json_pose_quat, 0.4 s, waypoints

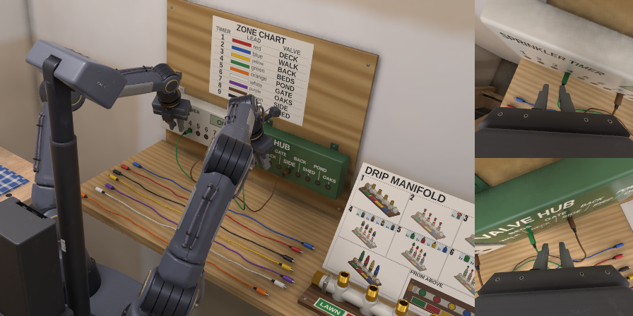R 586 -114 154, 42 -12 -90, -28 -96 -1, 21. L 591 217 153, 40 12 -91, 29 -96 0, 21. Base. Camera -671 -812 1026, 73 46 -52, 57 -82 7
{"right": {"position": [0.586, -0.114, 0.154], "rotation": [0.028, 0.965, -0.141, 0.219], "gripper": 0.021}, "left": {"position": [0.591, 0.217, 0.153], "rotation": [0.031, -0.966, -0.141, -0.214], "gripper": 0.021}, "base": [0.000, 0.000, 0.000]}

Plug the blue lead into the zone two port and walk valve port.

{"right": {"position": [0.544, -0.215, 0.136], "rotation": [0.075, 0.910, -0.355, 0.203]}, "left": {"position": [0.541, 0.269, 0.132], "rotation": [0.080, -0.909, -0.357, -0.200]}}
